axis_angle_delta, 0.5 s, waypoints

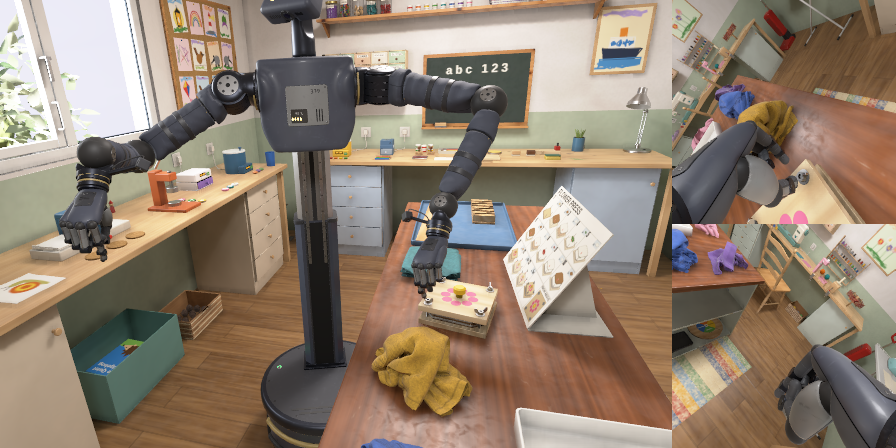R 579 -446 294, 0 0 -100, 100 0 0, 0, tips 21 44 80, 17 48 125, 6 43 74, -10 40 66, -22 39 60. L 470 274 96, 10 10 -99, -74 67 -1, 8, tips 15 -31 124, 15 -64 126, 7 -43 73, -10 -40 66, -22 -40 59. Base. Camera 1413 5 629, -94 4 -34, 6 100 -5

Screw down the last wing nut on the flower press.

right position: -0.1 0.1 0.0; rotation: -0.94 -0.34 0.09 0.1; thumb: 0.0 0.0 0.0; index: 0.0 0.0 0.0; middle: 0.0 0.0 0.0; ring: 0.0 -0.1 0.1; little: 0.0 0.0 0.0
left position: -0.2 0.5 0.1; rotation: -0.17 0.04 0.98 65.5; gripper: 0.7; thumb: 0.0 -0.1 0.0; index: 0.0 0.1 0.0; middle: -0.1 0.0 0.1; ring: 0.0 0.0 0.1; little: 0.1 0.1 0.1
base: 0.0 0.0 0.0
